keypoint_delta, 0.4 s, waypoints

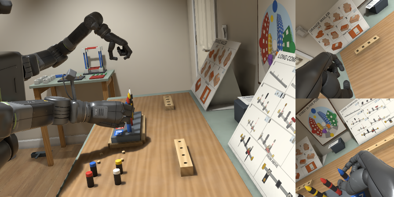R -95 254 904, 39 34 86, 91 1 -42, 11, tips 15 28 124, 15 66 125, 6 42 72, -10 41 66, -21 39 59. L -142 156 1412, 0 100 0, -100 0 0, 15, tips 17 -26 107, 17 -68 108, 6 -43 74, -9 -40 66, -21 -39 59. Base. Camera 371, -2 24 97, 100 10 0

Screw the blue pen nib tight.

R512522488473462518484461522t500500500i501499500m500501501r500500499l500500501 L500500501504501500495501500t500500500m500500500r500500500l500500500 B500500500
